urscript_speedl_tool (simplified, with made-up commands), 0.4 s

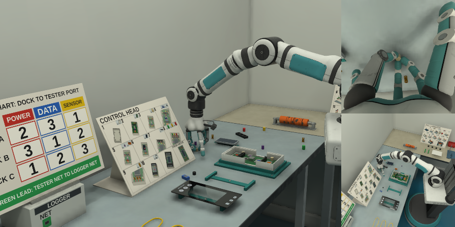R 104 599 1697, 0 100 0, -99 0 15, 10, tips 0 -12 147, 106 -35 134, 8 11 147, -8 11 147, -108 -35 133. Base. Camera 616, -1 25 97, 100 3 0

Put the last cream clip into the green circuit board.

speedl(in_tool([0.028, -0.039, -0.081, -0.01, 0.02, 0.13]), a=5)
rq_move(255)
set_thumb([0.000, 0.000, 0.000])
set_index([0.000, 0.000, 0.000])
set_middle([0.000, 0.000, 0.000])
set_ring([0.000, 0.000, 0.000])
set_little([0.010, 0.003, 0.007])
set_base([0.000, 0.000, 0.000])
